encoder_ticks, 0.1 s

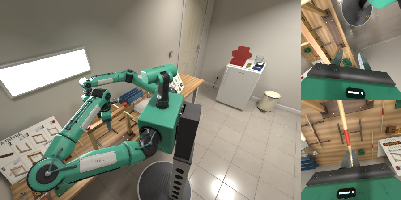R joints 101 14 -85 78 98 -100 -94, 627 -1 1184, 1 -1 -100, 34 94 -1, 9. L joints 124 51 -80 133 132 -101 128, 322 193 1271, -1 1 -100, -64 77 1, 50. Torso joints 687. Base. Camera -123 635 1865, 30 -75 -59, -93 -36 -2
3202,2203,1086,2941,3167,906,977,9,3459,2632,1142,3558,3546,895,3499,50,687,0,0,2048

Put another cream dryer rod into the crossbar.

3201,2204,1091,2961,3173,903,998,8,3459,2632,1142,3558,3546,895,3499,50,687,0,0,2048
